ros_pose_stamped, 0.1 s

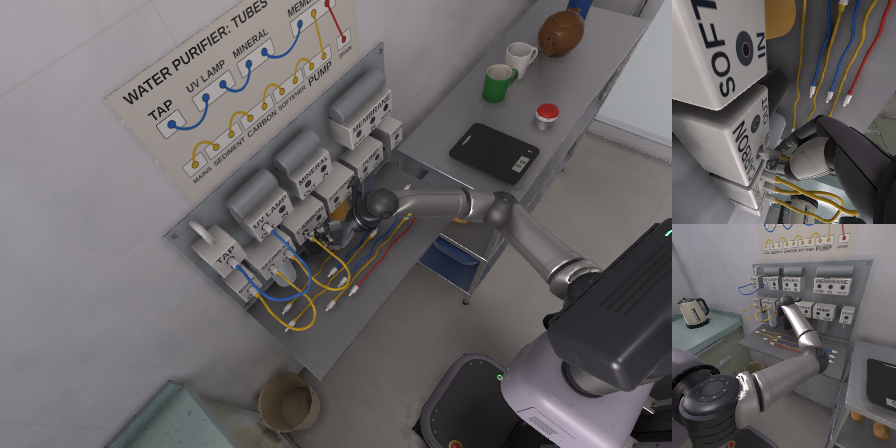R 635 48 998, 68 73 1, -8 9 -99, 3, tips 13 28 105, 13 49 106, 5 37 56, -8 34 51. Base. Camera 211 270 1786, 43 -31 -85, -75 -65 -15
pose: {position: {x: 0.6352, y: 0.0482, z: 0.9980}, orientation: {x: -0.638, y: 0.297, z: -0.218, w: 0.676}}
gripper: {position: 0.0027}
thumb: {thumb_x: 0.0125, thumb_y: 0.0280, thumb_z: 0.1049}
index: {index_x: 0.0131, index_y: 0.0493, index_z: 0.1056}
middle: {middle_x: 0.0051, middle_y: 0.0373, middle_z: 0.0561}
ring: {ring_x: -0.0080, ring_y: 0.0344, ring_z: 0.0508}
base: {forward: 0.0000, left: 0.0000, turn_left: 0.000}

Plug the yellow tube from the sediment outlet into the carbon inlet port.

pose: {position: {x: 0.6362, y: 0.0483, z: 0.9997}, orientation: {x: -0.638, y: 0.297, z: -0.218, w: 0.676}}
gripper: {position: 0.0000}
thumb: {thumb_x: 0.0138, thumb_y: 0.0441, thumb_z: 0.0997}
index: {index_x: 0.0154, index_y: 0.0344, index_z: 0.1000}
middle: {middle_x: 0.0051, middle_y: 0.0373, middle_z: 0.0541}
ring: {ring_x: -0.0080, ring_y: 0.0344, ring_z: 0.0491}
